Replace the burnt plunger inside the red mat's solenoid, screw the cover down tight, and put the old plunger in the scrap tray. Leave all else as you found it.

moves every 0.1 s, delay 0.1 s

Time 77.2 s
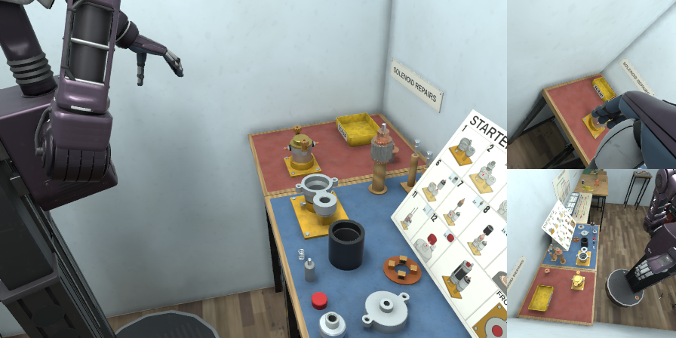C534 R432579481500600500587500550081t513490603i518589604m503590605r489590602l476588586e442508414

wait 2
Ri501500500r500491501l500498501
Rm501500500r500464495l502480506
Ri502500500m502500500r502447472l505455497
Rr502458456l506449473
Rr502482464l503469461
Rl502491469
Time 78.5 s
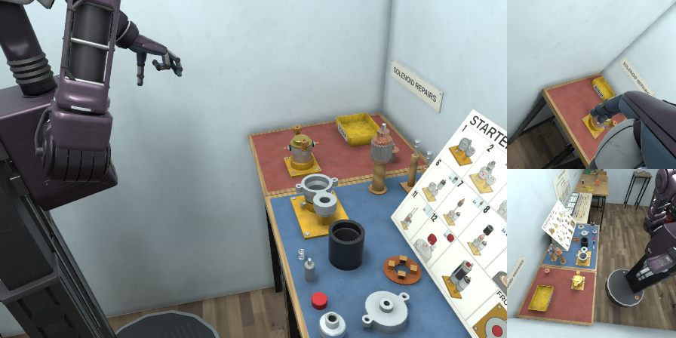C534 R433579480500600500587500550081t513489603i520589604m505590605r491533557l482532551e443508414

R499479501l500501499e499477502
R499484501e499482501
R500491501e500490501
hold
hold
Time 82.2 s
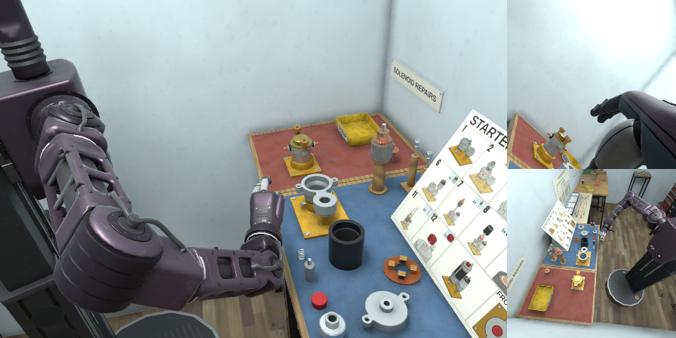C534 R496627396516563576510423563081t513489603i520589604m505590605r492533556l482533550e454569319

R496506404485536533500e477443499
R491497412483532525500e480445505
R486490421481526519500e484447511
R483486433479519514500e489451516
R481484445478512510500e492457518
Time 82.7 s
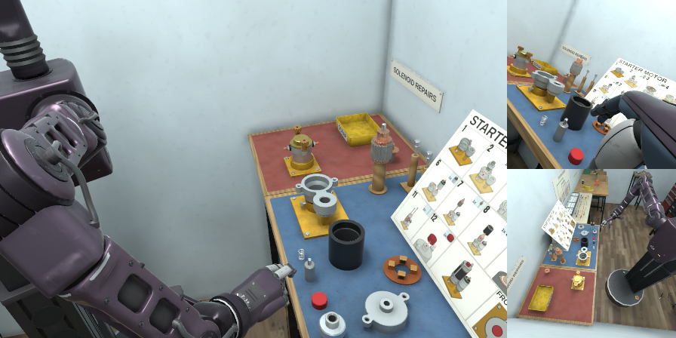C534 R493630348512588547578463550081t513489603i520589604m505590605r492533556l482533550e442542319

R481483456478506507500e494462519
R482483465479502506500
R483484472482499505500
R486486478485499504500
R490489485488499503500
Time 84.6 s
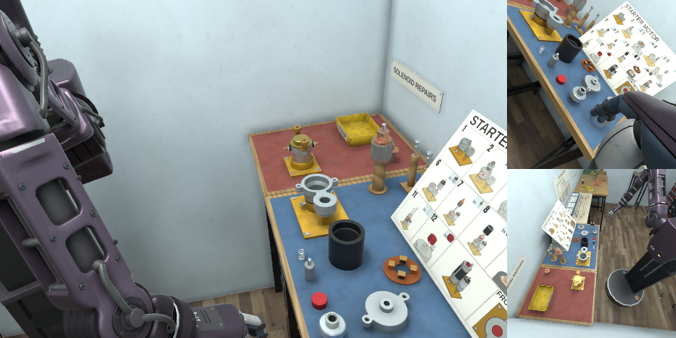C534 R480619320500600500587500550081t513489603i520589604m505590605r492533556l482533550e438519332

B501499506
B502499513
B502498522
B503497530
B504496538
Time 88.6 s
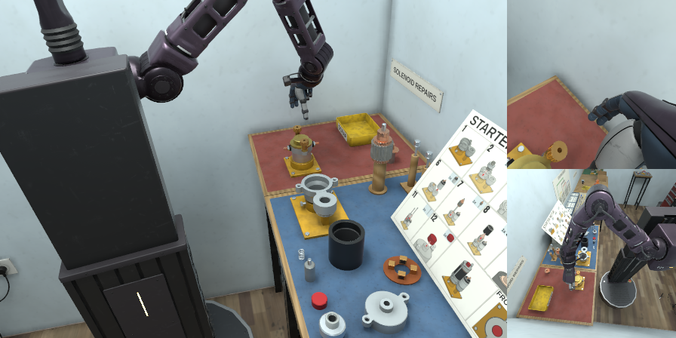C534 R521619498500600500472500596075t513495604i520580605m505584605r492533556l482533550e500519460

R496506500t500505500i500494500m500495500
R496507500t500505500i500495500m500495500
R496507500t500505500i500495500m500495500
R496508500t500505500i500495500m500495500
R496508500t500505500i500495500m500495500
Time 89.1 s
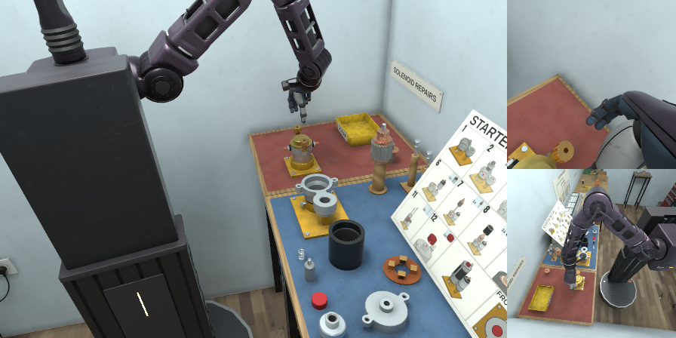C534 R520622498500600500472500596057t513504604i520572605m505576605r492533556l482533550e501521460

R496509499t500505500i500495500m500495500
R497509499500500499500t500505500i500495500m500495500
R497510500t500505500i500495500m500495500
R498509501t500505500i500495500m500495500
R498509501t500504500i500495500m500495500
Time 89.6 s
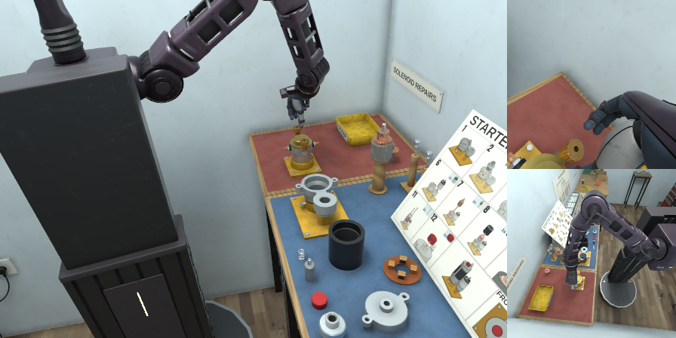C534 R519627498500600500472500596042t513511604i520564605m505568605r492533556l482533550e504524458

R499508500t500504500i500495500m500495500
R499508500t500504500i500495500m500495500
R499507500t500504500i500495500m500495500
R498506500t500504500i500495500m500495500
R498505500t500504500i500499500m500495500
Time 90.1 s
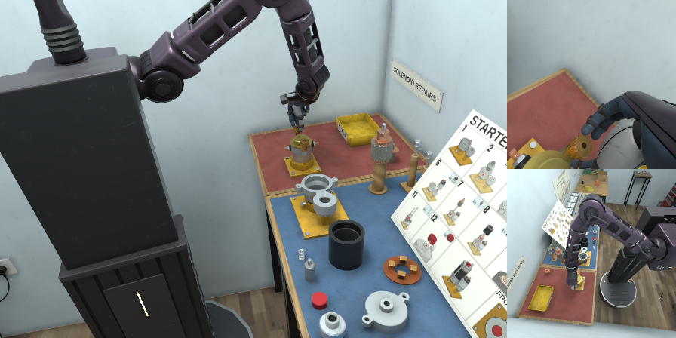C534 R519631498500600500472500596029t513517604i520557605m505560605r492533556l482533550e506527458

R499504500t500504500i500501500m500495500
R500503500t500505500i500501500m500495500
Rt500505500m501500500
Rt500505500
Rt500505500
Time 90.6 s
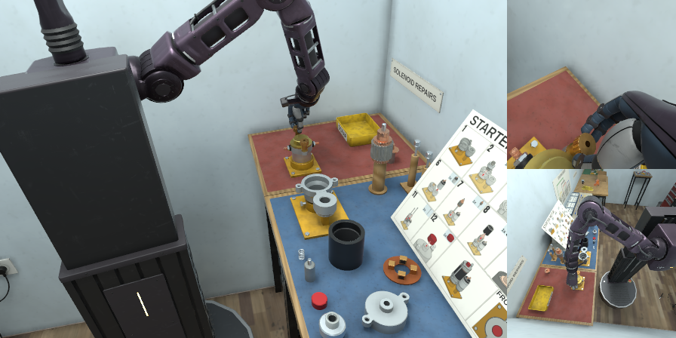C534 R519633498500600500472500596021t513524605i520557606m506557606r492533556l482533550e507529458

Rt500508498i499494499m499493498r500500499
Rt502518493i499488496m499487495r500500497l500500498
R498500501500499500500t503526489i498484495m499484493
R498500500500498500500t503525489r500500497
R498499500500497500500t503526489m499485494l501500498
R499499500500489500500r500500498
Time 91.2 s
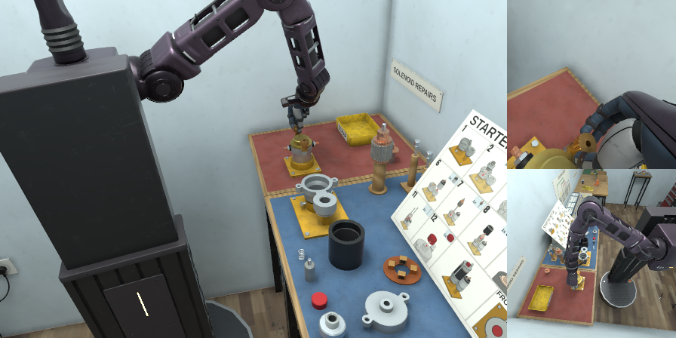C534 R519633498500600500470500595016t513526604i520555605m505555605r492533553l482533548e507529458

R499500500500478500500r500500498l501500498
R498500501500460500500
R498499501500446500500r500500498l500500498
R497500501500438500500
R497500500500437500500
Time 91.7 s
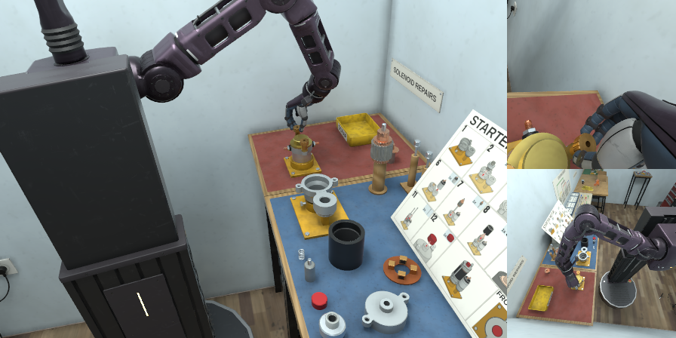C534 R519633498500600500422500562016t514526604i520555605m504554605r492533550l482533545e508532467

R497500499500436500500m501487494r500501498l500501499
R497500499500435500500
R497500499500436500500
R498499498500436499500
R498499498500435499500e493501519
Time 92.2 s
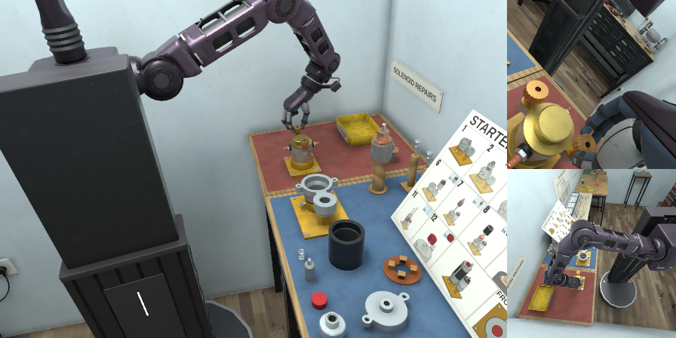C534 R519633498500600500408500460016t514525605i520554605m505553605r492534548l482534544e508540478

R498500498500435500500t501527488i498488496m500488495r500501499l500501499
R499500498500436500500
R499500498500435500500
R499499498500436500500
R499499498500436500500i498489496r499501500
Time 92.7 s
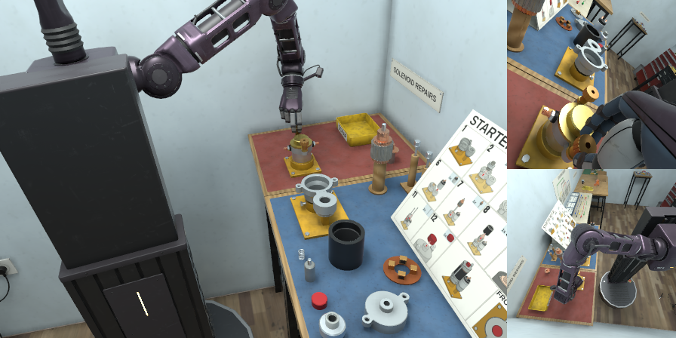C534 R519633498500600500495500400016t513524604i520553605m505553605r492535547l482535543e504537485

R499499498500436500500
R499499499500435500500
R500499499500436501500
R500499498500436501500
R499499498500437501500
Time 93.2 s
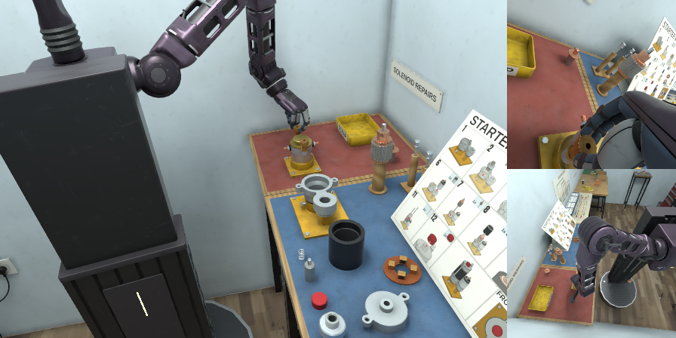C534 R519633498501600500586499449017t512524604i519553605m505553605r491536547l482535543e495527489

R498500498500441501500
R498500498500460501500
R498500498500481500500
hold
hold
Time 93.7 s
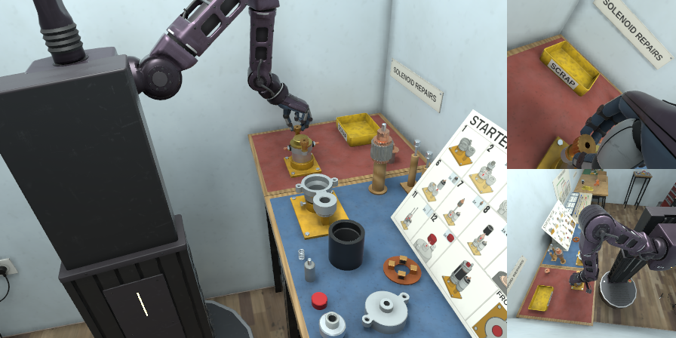C534 R519633498501600500599499516016t513524604i519553605m505553605r491536547l482535543e498524481

R498500499500503501500t501524491i499491497m500491496
R499500499500509501500t500509498i500497499m500496499
R500499499500528500500t500499500i500501500m500501500e490500518
R500499499500547500500t500497500i499503500m500503500
R499500499500560500500t500497500i499504500m500504500e491507523
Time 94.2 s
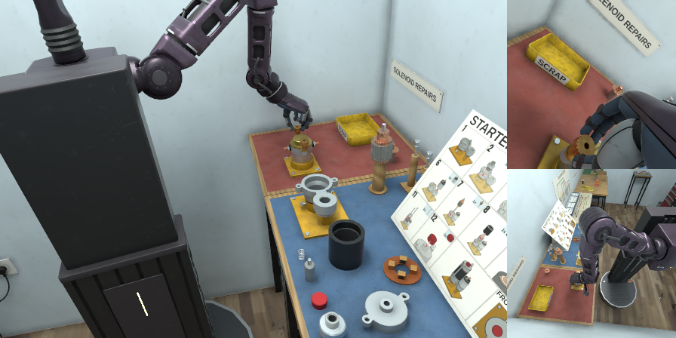C534 R519633498500600500600500492020t513521605i520554605m505554605r491536547l482535543e496524484

R498500500501562500500i500502500
R498500499501564501500
R498500499500565501500
R497500499500566501500
R497500499500566501500
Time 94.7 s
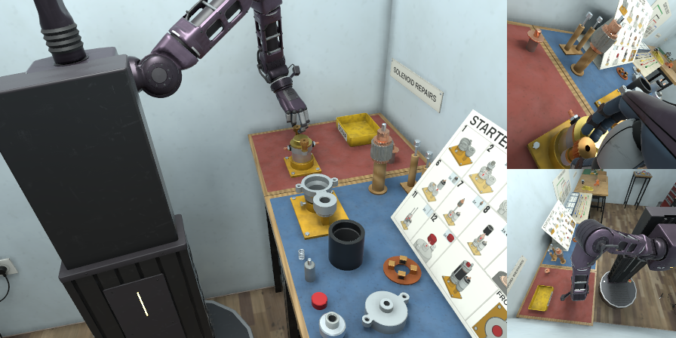C534 R519633498501600500540500408026t513519605i520557605m505557605r491536547l482535543e497530489

R497500500500566501500m500501500r500500501l500500501
R498500500500565501500t500501500i500501500r500500503l500499503
R498500500500565500500r500499503l501497504
R498500500500565500500t500501500r500499505l500499503
R498500500500565500500
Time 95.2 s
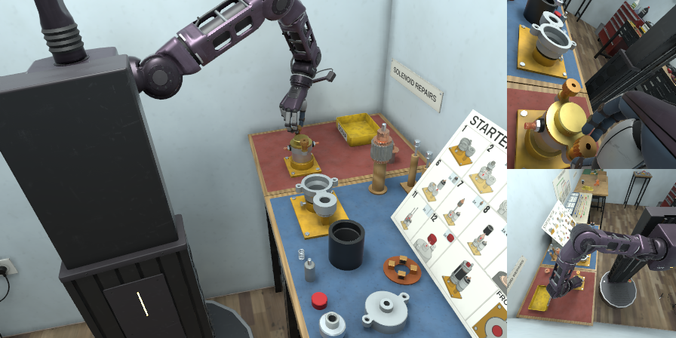C534 R519633498500600500435500424026t513519605i520558605m505558605r491535550l482533546e506539484

R498499500501566500500l500500501
R498499500501566500500r500500502l501500501
R498499500501565500500l501500501
R499499500500565500500l500500501
R499499501500565500500r500500501l500500501
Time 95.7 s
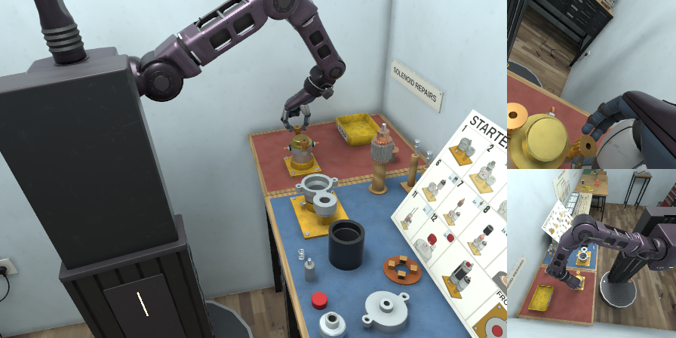C534 R519633498500600500403500526026t513520605i520558605m505558605r491534554l482534548e508537474

R499499501500564500500l500500501
R499499500501564500500
R499499499500545500500
R499500499500520500500l501500501
R500500501
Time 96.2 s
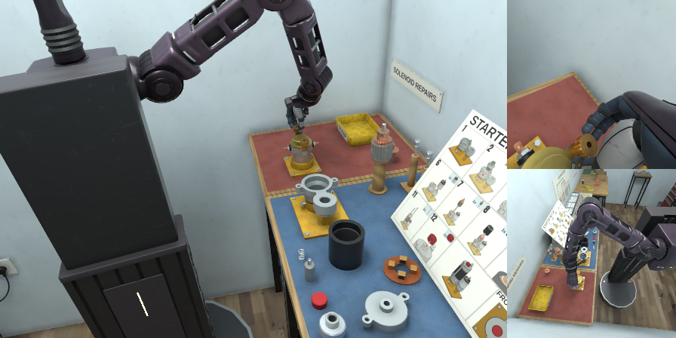C534 R519633498500600500464500593026t513520605i520558605m505559606r491534555l482533549e507529460

R499500502500500500500
Rl500499501
hold
hold
R499500500t500504500i500498501m500496500
R499500500500499499500t500506500i500496501m500495500
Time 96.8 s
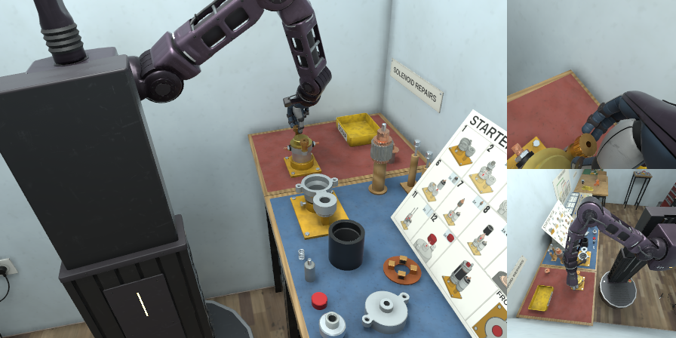C534 R519633498500600500465500594026t513520605i520558605m505558605r491534555l482532550e507529459

R499500500500497499500i500495500m500499500
R499500500500492500500t500505500i500498500
R499500501500472500500t500508498i499494499m500494498l500500499
R499500501500451500500t501516494i499490497m500490496r500500498l501500498
R499500501500438500500t501518493i499489496m500489496
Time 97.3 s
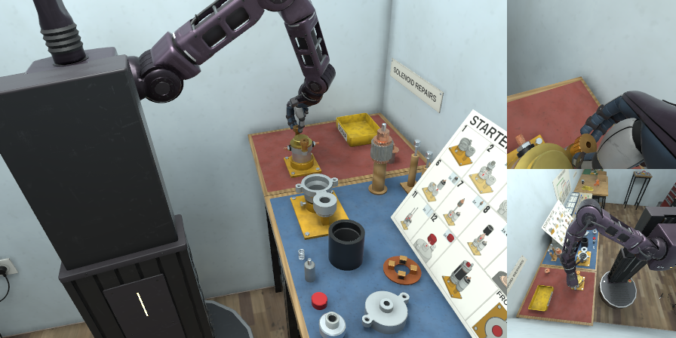C534 R519633498500600501443500582019t513524605i520555606m505556606r491534555l482532550e507530462

R498500500500435500500t501520492r500500498l501500498
R498499500500435500500t501523491i498490496m499490496r500500498l501500498
R498499499499434500500t501524491i498490497m499490496r500500498l501500498
R498499499499434499500r500500498l500500498
R498499499500435499500r500500498l500500498
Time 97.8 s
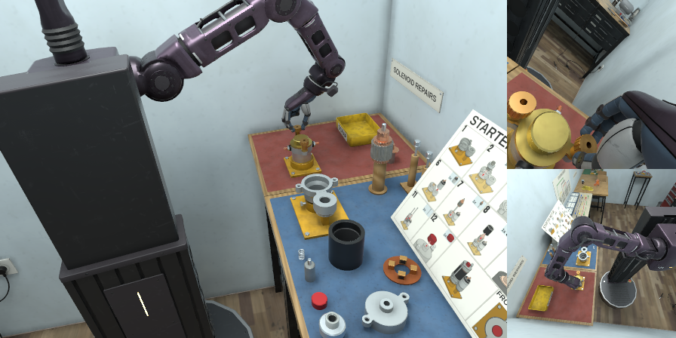C534 R519633498500600500401500485017t514524604i520553605m504554605r492534552l483533547e509539475

R498499499500435500500
R498499499500435500500r500500498l500501498e491497518
R498499499500435500500e484489523
R498499499500435500500
R498499498500434500500t500524491r500501498l500501499
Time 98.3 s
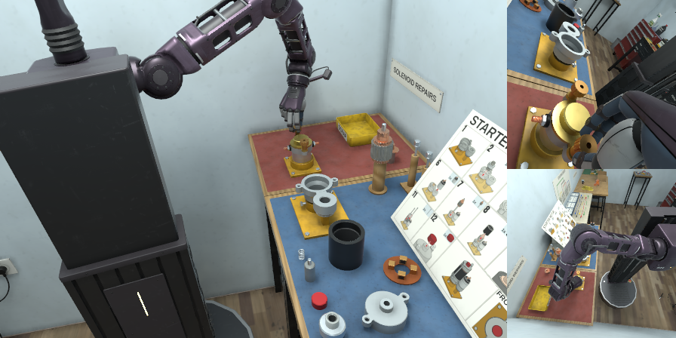C534 R519633498500600500469500405017t514524604i520553605m504554605r492534549l482533544e505538484

R498499498500434500500e485481507
R498499498500434500500
R499499498500435500500
R499499498500435500500
R499499498499437500500e494486494
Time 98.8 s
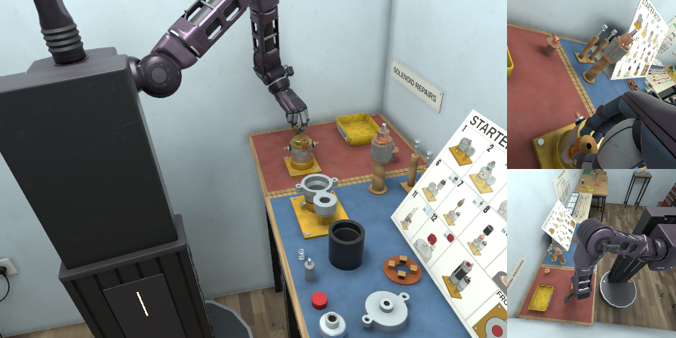C534 R519633499501600500572499431016t513524604i520553605m504554605r492535547l482534543e496528489

R499499498499438501500
R499500497500439501500
R498500497501457501500
R498500497501480500500
hold
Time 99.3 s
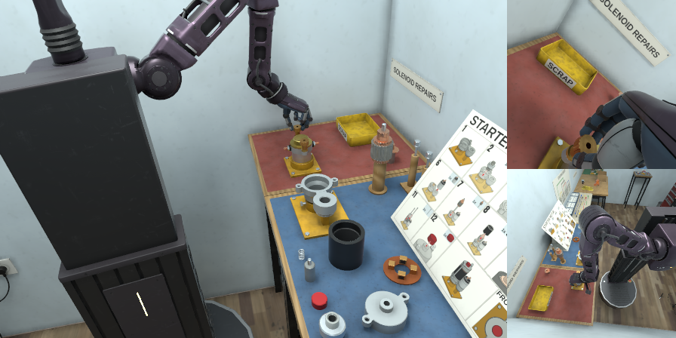C534 R519633499500600500599500514016t513524605i520553605m504553605r492535547l482534543e498524482

hold
R499499498499503501500t500521492i499492497m500493497r500501500
R499499498499509501500t500509498i499497499m500497499
R500499498500528500500t500499500i500501500m500501500r500499500
R500500498500548500500t500497500i500503500m500502500r500499500
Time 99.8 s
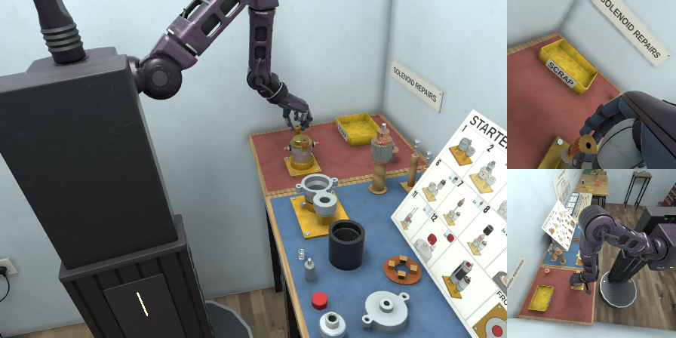C534 R519633499500600500600500508018t513523605i520553605m504554605r492535548l482534543e497524481

R499500498500561500500t500497500i500504500m500504500
R498500499501566500500m500503500
R497500499501566501500
R497500499501566501500
R497500499501567501500r500500501l500500501
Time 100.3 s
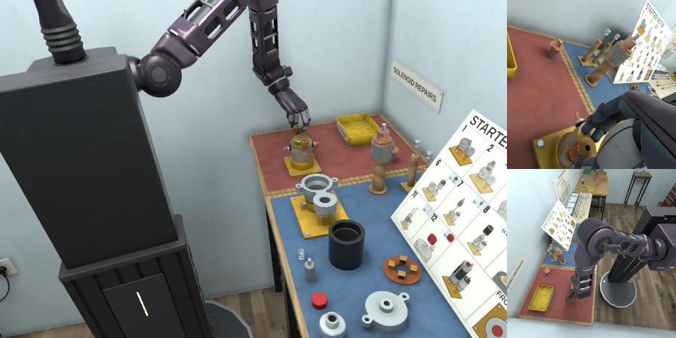C534 R519633498501600500559500419026t513519605i520557605m504557605r492534548l482534543e496528489

R497500499500567501500i500501500r500499502l500500502
R497500499500566501500t500501499m501501500r500499505l500499502
R498500500500565501500r500500504l501498503
R498500500500565500500t500501500r500500502l501499504
R498500500500564500500r500500502
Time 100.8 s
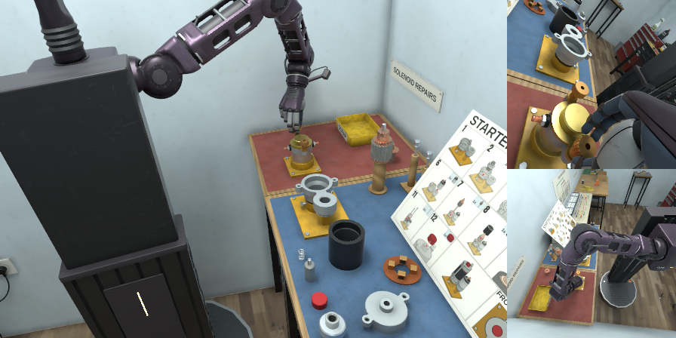C534 R519633498500600500451500413026t513520604i520558605m505558605r492534552l482533546e505538485

R498499500500565500500l500500502
R498499500501565500500r500500502
R498499500501564500500l500500501
R499499500501565500500r500500501
R499499501500565500500r500500501
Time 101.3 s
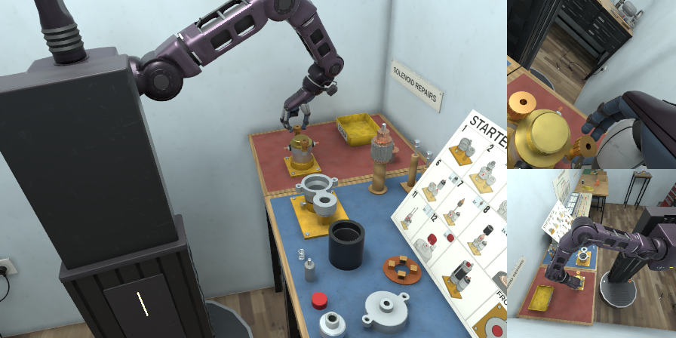C534 R519633498500600500400500505026t513520605i520558605m505558605r492534555l482533549e508538476

R499500501500565500500e498484478
R499499501501565500500
R500499500501562500500
R499499499500542500500
R499500499500520500500
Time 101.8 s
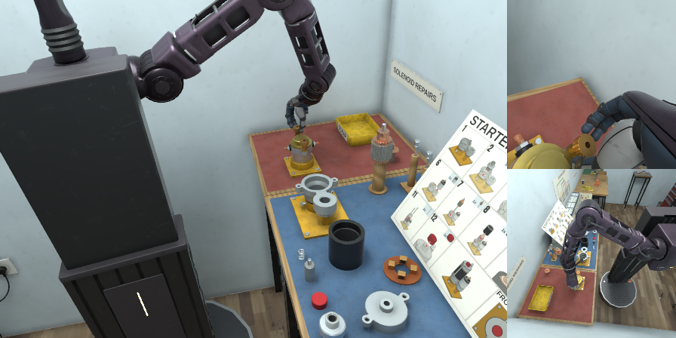C534 R519633498500600500457500591026t513520605i520558605m505558605r492534555l482533550e507530463

hold
hold
hold
hold
R498499500500499500500t500505500i500496500m500496500
R498499500500498500500i500495500
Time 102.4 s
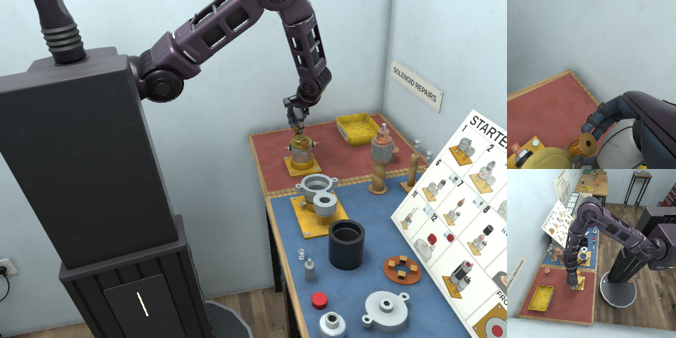C534 R519633498500600500466500594026t513520605i520558605m505559605r492534555l482533550e507529459

R499499501500497500500t500505500i500495500m500495500
R499500500500492500500t500501500i499499500m500499500
R499500501500473499500t500510497i499496498m500496498r500500499l500500499
R499500501500451499500t501519493i498491497m500492496r500500498l500500498
R499500501499438500500t501524490i498488496m500489495r500500497
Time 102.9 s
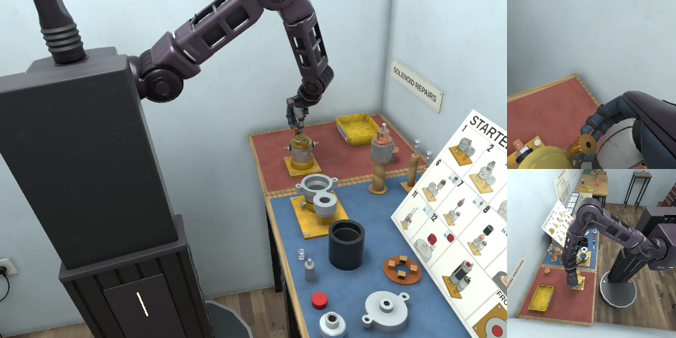C534 R519633498500600501451499587020t514523605i520555605m505556605r492534555l482533550e507530462

R498500501499434500500t501523491l501500498
R497499500500435500500r500500498l501501498
R497499500500433500500r500500498
R498499499499435500500t500523491m499491497r500500498l500500498
R498499499500435500500e495508521
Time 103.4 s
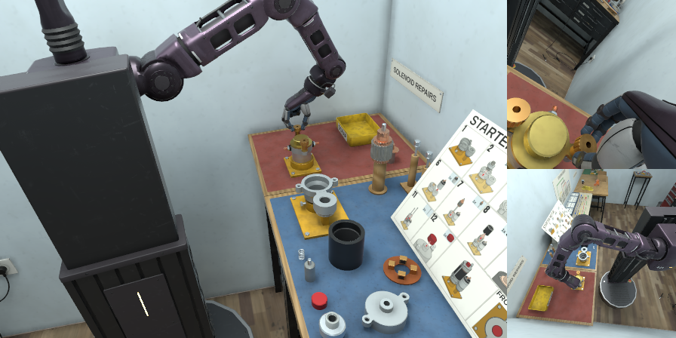C534 R519633498500600501400500497017t514525604i519554605m505554604r492534551l483534546e508538476

R498499499500434500500i499490497r500500498l500500498
R497499499500433500500
R498499499500434500500
R498499499500434500500r499501499l500501499
R498499499500434500500
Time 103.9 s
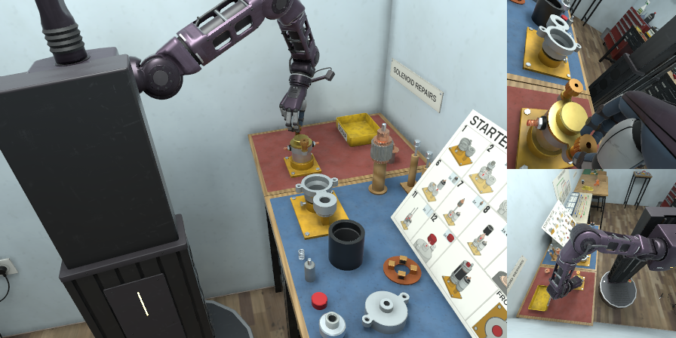C534 R519633498500600500458500409017t513524604i520553605m504554605r492533549l482533544e505538484

R498499499500433500500
R499499498500434500500
R499499498500433500500r500501499l500501499
R499499498499436500500
R499499498499436500500e492485495
